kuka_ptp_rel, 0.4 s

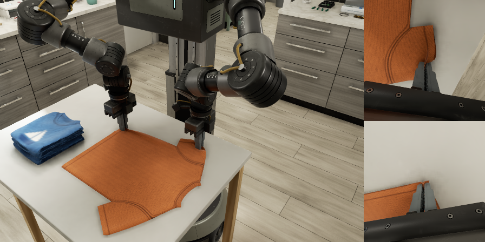R joints 78 -4 -124 112 -63 -23 118, 309 -37 15, 0 0 -100, -100 8 0, 4. L joints 71 34 -126 135 -65 -43 91, 253 251 17, 0 0 -100, -100 9 0, 3. Torso joints 854. Base. Camera 986 640 702, -69 -43 -58, -53 85 0

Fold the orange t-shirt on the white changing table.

R: PTP_REL {A1 1.16, A2 2.80, A3 2.18, A4 -1.51, A5 1.50, A6 6.72, A7 -4.88}
R: GRIP(0.7)
L: PTP_REL {A1 6.63, A2 0.34, A3 2.49, A4 1.03, A5 -1.80, A6 11.12, A7 0.90}
L: GRIP(1.4)
